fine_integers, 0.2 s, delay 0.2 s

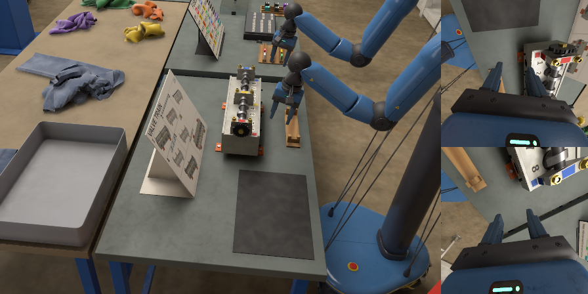R 506 -329 208, 14 -4 -99, 95 -27 15, 50. L 508 101 208, 14 -4 -99, 95 -26 15, 50. Base. Camera 644 1344 1057, 4 -78 -63, -100 -9 4
50576,-32915,20772,24096,18267,1363,4976,50761,10099,20773,24023,18290,1388,4976,0,0,0

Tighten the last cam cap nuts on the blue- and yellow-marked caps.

50609,-32970,20659,24027,18375,1320,4976,50784,10166,20626,23956,18436,1350,4976,-7,-12,-1
